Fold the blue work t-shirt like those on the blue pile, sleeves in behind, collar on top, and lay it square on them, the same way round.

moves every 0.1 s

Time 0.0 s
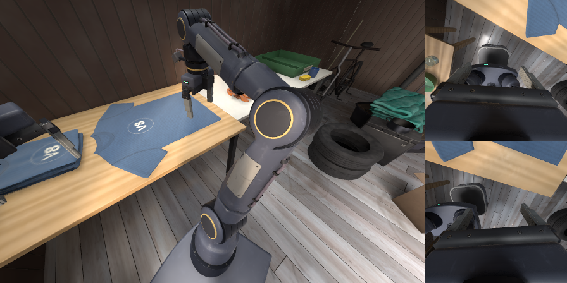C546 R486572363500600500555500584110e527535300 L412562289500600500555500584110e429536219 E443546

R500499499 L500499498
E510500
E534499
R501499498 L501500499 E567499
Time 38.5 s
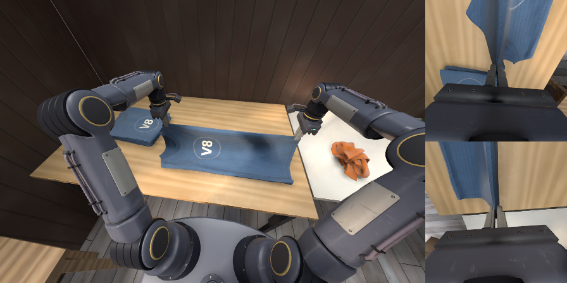C550 R593623357500600501515500599004e589549280 L438623381501600500485500401004e428546306 E508550

R496474472 L495474472
R496476472 L496476472
R497478473 L496478473
R497480473 L496479473
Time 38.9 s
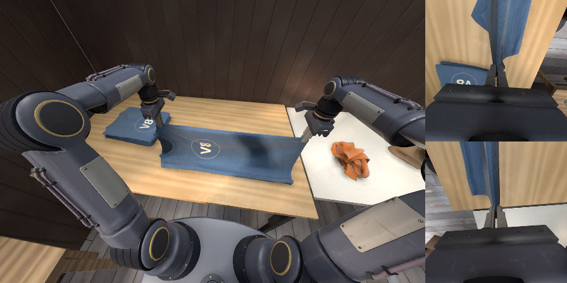C550 R592612346500600501515500599004e587542268 L436612370501600500485500401004e425540293 E508550

R497481474 L496481474
R497484476 L496484476
R497486477 L497487478
R497488480 L497489480
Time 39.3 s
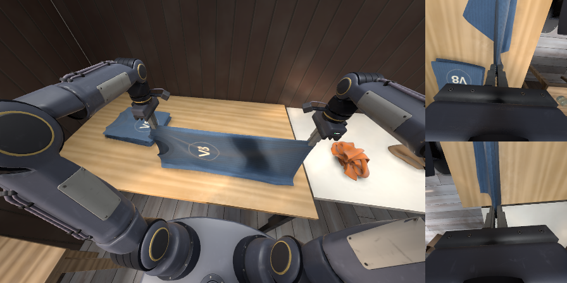C550 R590605335500600500515500599004e584538257 L435605359501600500485500401004e423537283 E508550

R497490481 L497489481
R498492483 L497491483
R499493485 L498493485
R499494488 L499495488
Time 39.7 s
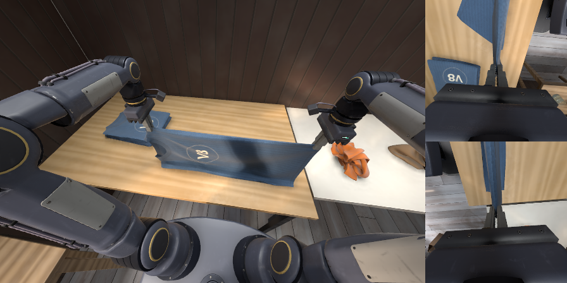C550 R589602328500600500515500599004e581536251 L434602352501600500485500401004e422535275 E508550

R499496490 L499496490
R499498494 L499498494
L499498498
hold
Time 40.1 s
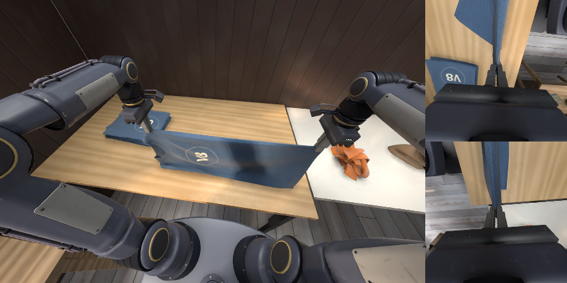C550 R589601326500600500515500599004e580536248 L433600350501600500485500401004e421535273 E508550

hold
hold
hold
hold
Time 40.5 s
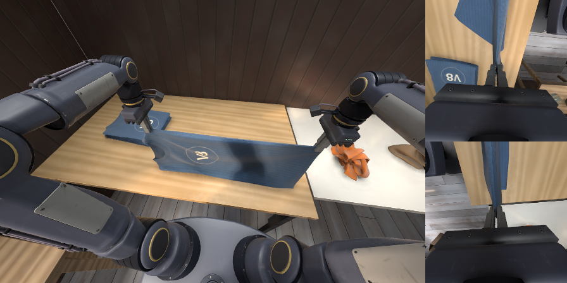C550 R589601326500600500515500599004e580536248 L433600350501600500485500401004e421535273 E508550

hold
hold
hold
hold
